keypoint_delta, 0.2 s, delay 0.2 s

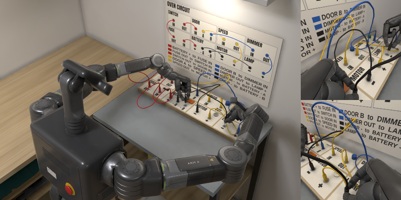R 288 1114 1148, -53 82 21, 38 0 93, 0, tips 15 36 124, 16 57 125, 7 44 66, -10 42 59, -21 41 53. L 115 1115 1305, 15 82 -55, -96 0 -28, 0, tips 14 -35 125, 16 -56 126, 7 -44 66, -10 -42 59, -21 -41 53. Base. Camera 1186, -3 65 76, 100 5 0

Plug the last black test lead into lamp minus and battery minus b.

R498499501t501504499i500496499m500500500r500500499l500500500 L498500501501498499501498499t501493498i501508497m500500500r500500500l500500500 B500500500
